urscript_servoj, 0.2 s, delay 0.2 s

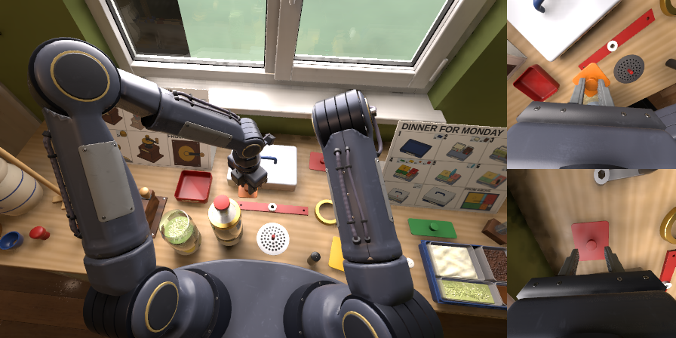R joints -20 74 -51 66 36 55 75, 606 -220 72, 0 0 -100, -99 10 0, 48. L joints -5 43 25 112 -50 49 23, 391 53 158, 0 0 -100, -68 -74 0, 23. Torso joints 578. Base. Head 5 57. Camera 44 6 799, 54 5 -84, 9 -100 0
servoj([-0.3566, 1.2938, -0.8956, 1.1486, 0.6218, 0.9561, 1.3065]) # right
rq_move(143) # right
servoj([-0.0905, 0.7563, 0.4318, 1.9625, -0.8645, 0.8524, 0.4024]) # left
rq_move(201) # left
set_torso([0.578])
set_base([0.000, 0.000, 0.0000])
set_head([0.0861, 0.9955])

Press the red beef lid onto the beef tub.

servoj([-0.2211, 0.7873, 0.4496, 1.9785, -0.8527, 0.8516, 0.5164]) # left
rq_move(255) # left
set_head([0.0888, 0.9947])
